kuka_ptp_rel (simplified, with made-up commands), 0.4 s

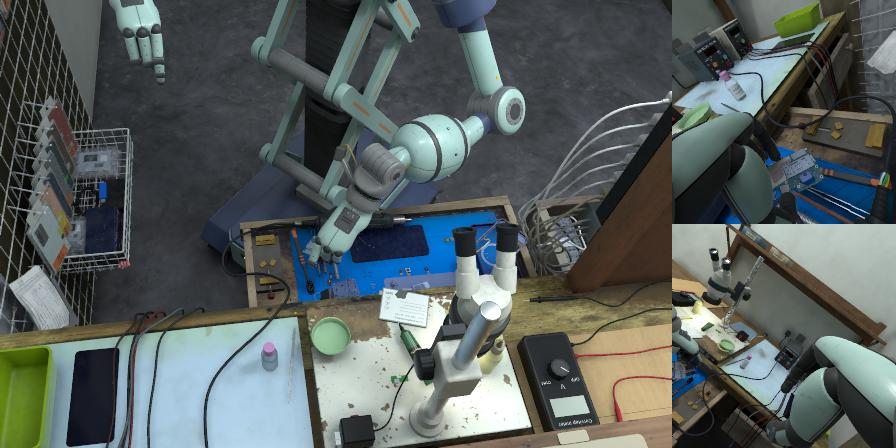R joints 88 43 -79 116 72 -47 25, 524 -10 374, 17 25 -95, 54 79 31, 21, tips 14 22 124, 15 73 125, 6 43 74, -10 40 66. L joints -4 36 -4 116 28 -67 26, 470 315 62, 1 -13 -99, -100 -8 0, 25, tips 16 -20 106, 17 -75 107, 6 -45 64, -10 -42 58. Torso joints 392. Camera 1011 662 1103, -48 -29 -83, -59 80 6

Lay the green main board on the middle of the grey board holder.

R: GRIP(21.1)
L: PTP_REL {A1 7.28, A2 3.05, A3 -6.65, A4 -6.41, A5 13.12, A6 3.58, A7 -15.06}
L: GRIP(10.1)
